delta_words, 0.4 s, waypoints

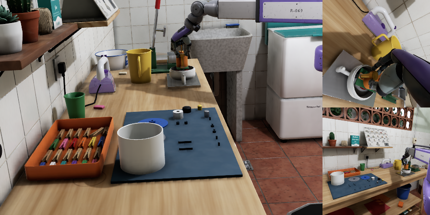R 75 370 1859, 13 96 26, -98 8 19, 22, tips 15 29 121, 25 67 123, 5 64 123, -8 30 73, -17 31 63. Base. Camera 513, -2 32 95, 100 6 0

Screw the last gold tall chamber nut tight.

R right 1 away 1 ccw 47 tipleft 1 close 1t500501500i500500500m500500500r500500500l500500500 B500500500
